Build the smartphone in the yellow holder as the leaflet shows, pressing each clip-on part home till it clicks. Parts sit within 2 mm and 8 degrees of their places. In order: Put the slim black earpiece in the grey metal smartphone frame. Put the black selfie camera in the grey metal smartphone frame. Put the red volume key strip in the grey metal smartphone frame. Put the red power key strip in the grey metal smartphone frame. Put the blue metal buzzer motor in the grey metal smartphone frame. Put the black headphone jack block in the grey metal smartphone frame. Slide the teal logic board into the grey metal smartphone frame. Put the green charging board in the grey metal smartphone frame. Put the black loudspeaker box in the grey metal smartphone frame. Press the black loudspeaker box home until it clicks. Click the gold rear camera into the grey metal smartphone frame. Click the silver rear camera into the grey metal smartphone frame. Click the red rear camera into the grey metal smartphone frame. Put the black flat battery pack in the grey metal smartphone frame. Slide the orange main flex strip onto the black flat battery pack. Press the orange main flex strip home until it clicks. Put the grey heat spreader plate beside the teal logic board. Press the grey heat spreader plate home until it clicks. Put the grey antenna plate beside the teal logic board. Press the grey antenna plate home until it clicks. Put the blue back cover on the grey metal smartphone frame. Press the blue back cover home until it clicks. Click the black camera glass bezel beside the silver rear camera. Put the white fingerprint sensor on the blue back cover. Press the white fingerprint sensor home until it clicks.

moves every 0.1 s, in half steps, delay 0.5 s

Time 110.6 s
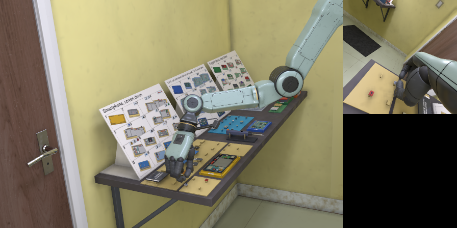C517 R498651566501600499445500417000t522543628i524571630m508553589r487549580e595580598

R500514500
R499508498t500500501
R502506499
R500504500
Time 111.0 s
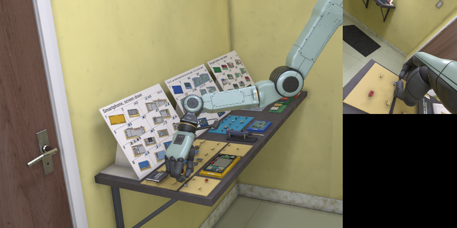C517 R498652566500600499445500416000t522543628i524571630m508553589r487549580e594579598

R500504500
hold
hold
Rt500502500i500499501
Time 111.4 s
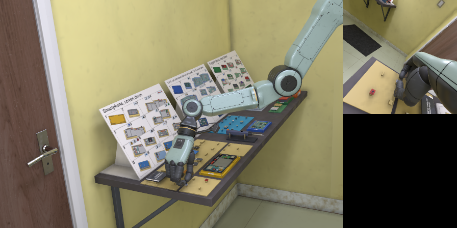C517 R498655566501600499445500416000t522542628i524571630m508553589r487549580e593579598

Rt500505500i501496501
Ri501495500
Rt500504500i501494500
Rt500501498i500498498
